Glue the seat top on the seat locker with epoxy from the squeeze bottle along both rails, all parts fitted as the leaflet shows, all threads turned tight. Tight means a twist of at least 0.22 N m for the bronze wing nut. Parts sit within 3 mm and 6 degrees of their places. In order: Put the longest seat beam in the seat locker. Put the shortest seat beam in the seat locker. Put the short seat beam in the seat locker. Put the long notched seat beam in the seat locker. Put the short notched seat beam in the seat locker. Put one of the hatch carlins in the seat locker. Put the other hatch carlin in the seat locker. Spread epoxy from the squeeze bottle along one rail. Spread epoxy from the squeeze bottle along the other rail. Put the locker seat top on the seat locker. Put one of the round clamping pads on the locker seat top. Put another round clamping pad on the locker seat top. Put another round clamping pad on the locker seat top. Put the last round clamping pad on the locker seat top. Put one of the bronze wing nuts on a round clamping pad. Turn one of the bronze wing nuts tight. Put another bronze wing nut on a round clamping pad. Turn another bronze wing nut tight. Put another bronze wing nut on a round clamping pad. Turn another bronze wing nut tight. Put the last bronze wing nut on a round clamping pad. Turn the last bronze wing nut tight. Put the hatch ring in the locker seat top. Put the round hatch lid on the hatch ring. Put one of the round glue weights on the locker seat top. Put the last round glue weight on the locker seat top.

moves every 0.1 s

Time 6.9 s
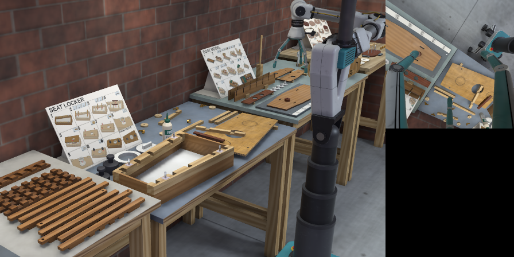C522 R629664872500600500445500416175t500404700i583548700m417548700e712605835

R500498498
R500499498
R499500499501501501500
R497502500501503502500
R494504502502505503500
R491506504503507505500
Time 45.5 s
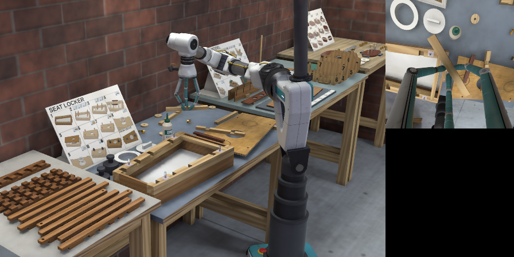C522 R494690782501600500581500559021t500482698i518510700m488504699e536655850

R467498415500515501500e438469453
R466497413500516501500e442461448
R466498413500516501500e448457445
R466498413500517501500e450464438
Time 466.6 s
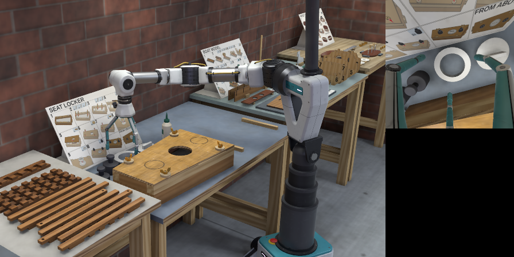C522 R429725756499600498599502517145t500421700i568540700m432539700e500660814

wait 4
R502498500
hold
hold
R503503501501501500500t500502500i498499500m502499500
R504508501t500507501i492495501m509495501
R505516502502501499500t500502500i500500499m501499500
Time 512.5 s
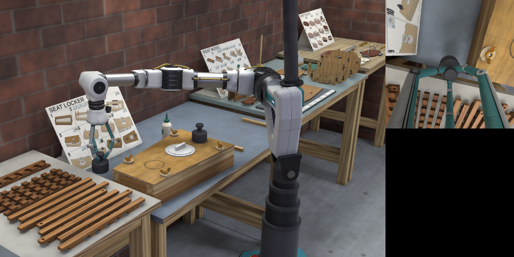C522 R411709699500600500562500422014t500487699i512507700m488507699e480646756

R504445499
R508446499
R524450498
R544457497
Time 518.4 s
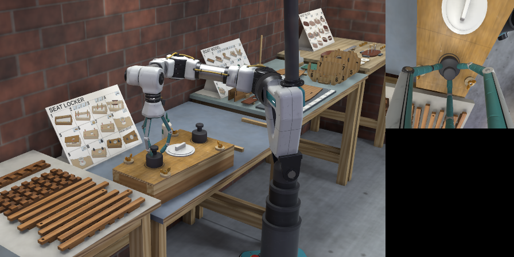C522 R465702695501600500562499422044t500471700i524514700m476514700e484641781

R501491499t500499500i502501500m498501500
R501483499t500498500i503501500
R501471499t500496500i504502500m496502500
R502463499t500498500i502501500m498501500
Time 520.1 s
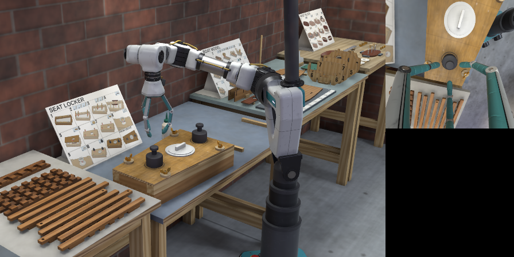C522 R465682698501600500561499421060t500464700i531518700m469518700e487628782

R507504572500507500500
R507505583500509500500
R508505587500509500500t500499500i501500500m499500500
R508505588501509500500
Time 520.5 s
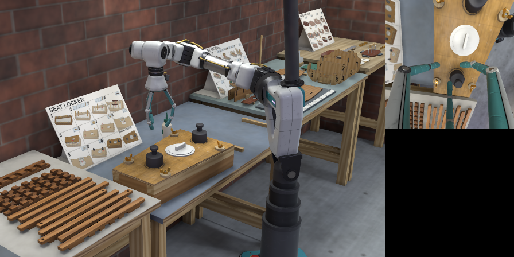C522 R466684721500600499554499416061t500463700i532519700m468519700e495632803

R509504588501509500500t500499500
R509504587501509500500e551514563
R508504587501510500500t500499500i501501500m499501500e555513559
R508505588501510500500e557513554
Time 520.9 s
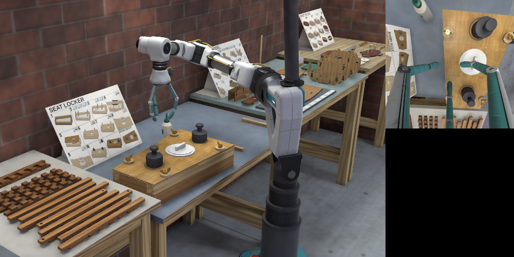C522 R468685748500600499546499411063t500462699i533519700m467519699e510636824

R508505588501510500500t500498500m499501500e558515548
R509506588501509500500t500499500e559515544
R508507587501509500500
R508511583501509500500i501500500
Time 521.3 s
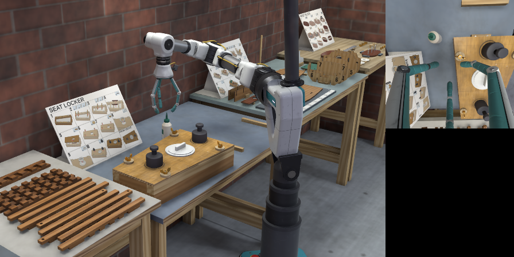C522 R470687776500600499537499407065t500461699i533519700m467519699e528641838

R508514576501509500500
R506520563501507500500
R505522547501506500500
R504518529
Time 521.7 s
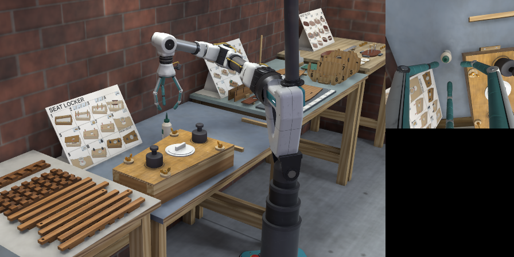C522 R472693797500600499529499404065t500461699i534519700m467519699e542645846

hold
hold
hold
hold
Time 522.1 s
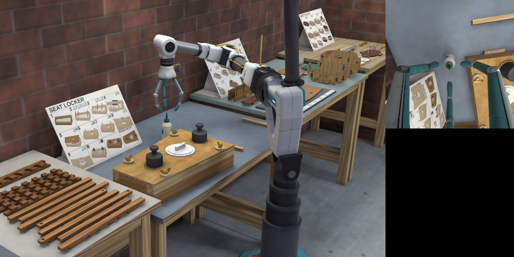C522 R472696801500600500527500404065t500461699i534519700m467519699e545646847

hold
hold
hold
R500498498
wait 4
R501503500
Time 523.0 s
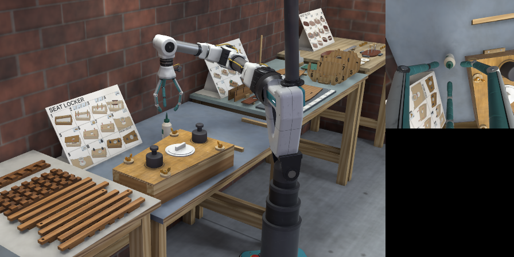C522 R472696801500600500527500404065t500461699i534519700m467519699e545646846

R501507500
R501514500
R501518499
R501524499
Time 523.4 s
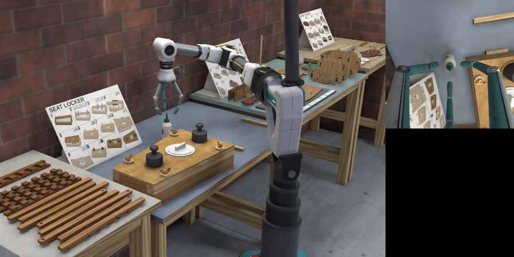C522 R472700801500600500527500404065t500461699i534519700m467519699e545647847

R501528499
R501531499
R501533499i499500500
R501532499
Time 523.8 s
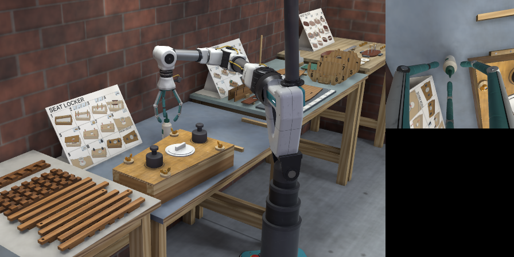C522 R471710801500600500527500404065t500461699i534519700m467519699e546648847

R502530499
R502526499
R501521499
R501513499
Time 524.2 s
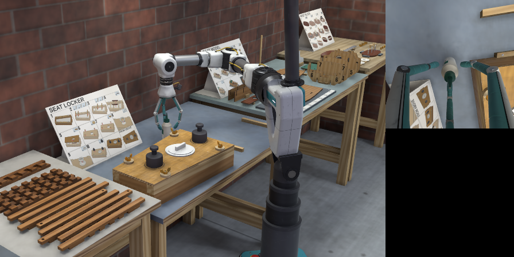C522 R472719801500600500527500404065t500461699i533519700m467519699e547650847

hold
hold
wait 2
Rt500505500i495497500m504498500
hold
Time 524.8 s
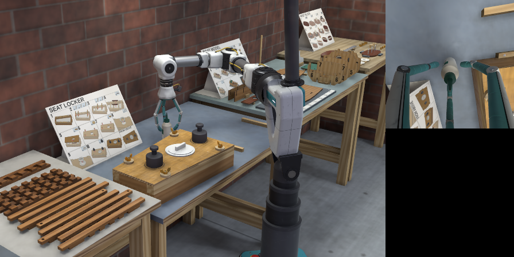C522 R472720801500600500527500404062t500462700i532519700m467519699e548650848

Rt500505500i495497500m504497500
Rt500505500i495497500m504497500
Rt500505500i495497500m504497500
Rt500505500i495497500m505498500
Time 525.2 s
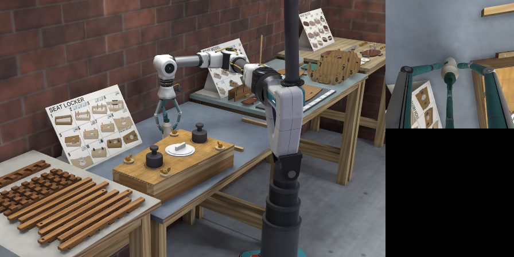C522 R472720801500600500527500404048t500470700i525515700m473515700e548650848

Rt500505500i495497500m505498500
Rt500505500i499499500m504498500
Rt500501500i497498499m502499500
Rt500505498i491495497m507496498
Rt500506498i490494497m508495497
Ri490494497m509495497
Rt500507498i489494497m510495497
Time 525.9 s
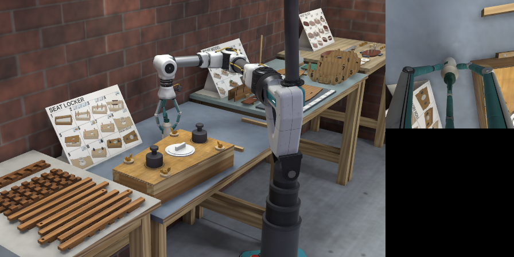C522 R472720801500600500527500404041t500474699i523513700m476514699e548650848

Rt500508498i488493496m511494497
hold
Ri488494497
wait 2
R501497499
R501495499500498500500
R501495499500488500500
R501495499500476500500
R501496499500463500500
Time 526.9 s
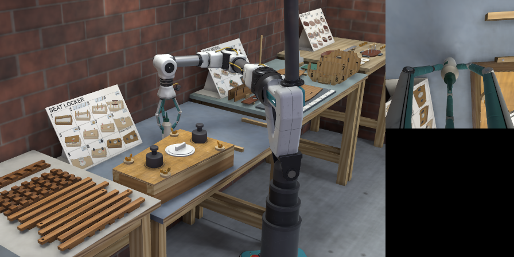C522 R471719801500600500540500408041t500474699i523513700m476514699e547650848

R501496499500455500500
R501497499500449500500
R502498499500447500500
R501498499500445501500
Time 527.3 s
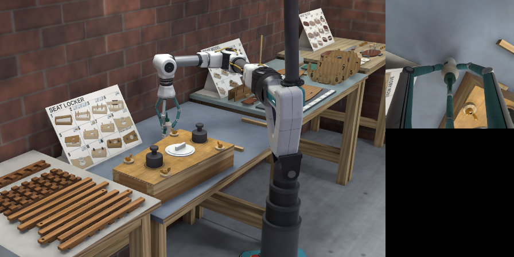C522 R471719801500600500581499441041t500474699i523513700m476514699e547650847

R501498499500444501500
R501498499500442501500
R502498499500441500500
R501497499500441500500
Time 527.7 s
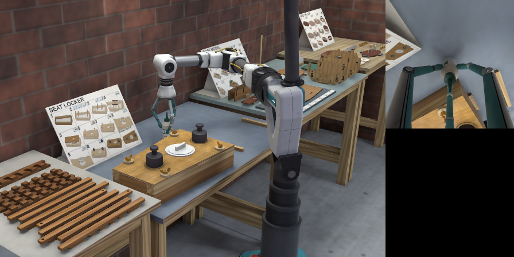C522 R471719801500600500600500498041t500474699i523513700m476514699e548650848

R501497499500440500500
R501498499500440500500
R501498499500439500500
R501498499500439501500e502498501
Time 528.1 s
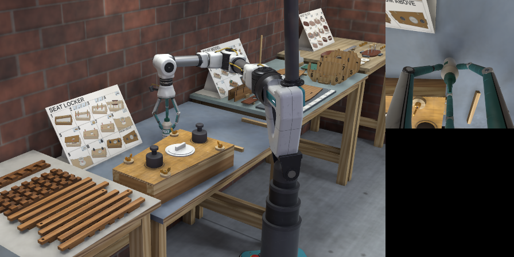C522 R471719801501600500581500558041t500474699i523513700m476514699e547650847

R501498499500439501500
R502498499500439501500
R502498499500439500500
R501498499500441500500
